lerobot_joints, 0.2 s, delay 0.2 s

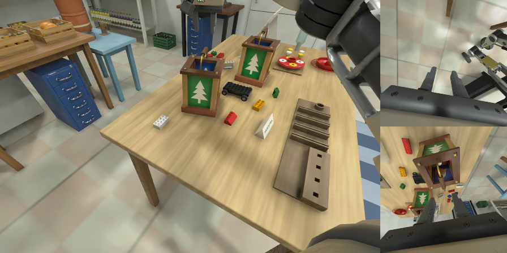R joints 107 23 -95 48 -105 86 -122, 667 -278 1104, 41 -28 -87, 57 82 0, 40. L joints 108 77 -96 114 -82 98 -14, 370 351 1002, 0 0 -100, -78 -63 0, 36. Torso joints 386. Base. Head -20 45. Camera 116 -28 1262, 67 -24 -71, -34 -94 0
{"right_j1.pos": 107.3, "right_j2.pos": 23.3, "right_j3.pos": -95.3, "right_j4.pos": 48.1, "right_j5.pos": -104.8, "right_j6.pos": 86.1, "right_j7.pos": -121.7, "right_grip.pos": 37, "left_j1.pos": 107.7, "left_j2.pos": 77.4, "left_j3.pos": -95.9, "left_j4.pos": 114.3, "left_j5.pos": -81.7, "left_j6.pos": 98.4, "left_j7.pos": -13.6, "left_grip.pos": 32, "t1.pos": 386.5, "forward.pos": 0.0, "left.pos": 0.0, "turn_left.pos": 0.0, "pan.pos": -20.0, "tilt.pos": 44.9}

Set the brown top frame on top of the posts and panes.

{"right_j1.pos": 108.2, "right_j2.pos": 22.6, "right_j3.pos": -95.0, "right_j4.pos": 47.0, "right_j5.pos": -104.5, "right_j6.pos": 87.1, "right_j7.pos": -122.5, "right_grip.pos": 37, "left_j1.pos": 107.7, "left_j2.pos": 77.4, "left_j3.pos": -95.9, "left_j4.pos": 114.4, "left_j5.pos": -81.7, "left_j6.pos": 98.4, "left_j7.pos": -13.5, "left_grip.pos": 32, "t1.pos": 386.4, "forward.pos": 0.1, "left.pos": 0.1, "turn_left.pos": 0.0, "pan.pos": -20.0, "tilt.pos": 44.9}
